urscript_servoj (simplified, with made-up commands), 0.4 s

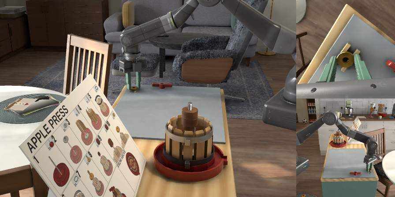R joints -25 67 46 0 68 48, 711 237 29, 0 -1 -100, -38 -93 1, 35. Torso joints 506. Base. Camera -258 1418 561, 56 -74 -36, -80 -60 -1
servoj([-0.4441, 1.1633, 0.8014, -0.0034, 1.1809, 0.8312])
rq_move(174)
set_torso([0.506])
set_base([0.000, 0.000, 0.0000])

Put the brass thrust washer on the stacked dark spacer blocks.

servoj([-0.4545, 1.1287, 0.8119, -0.0039, 1.2100, 0.8332])
rq_move(255)
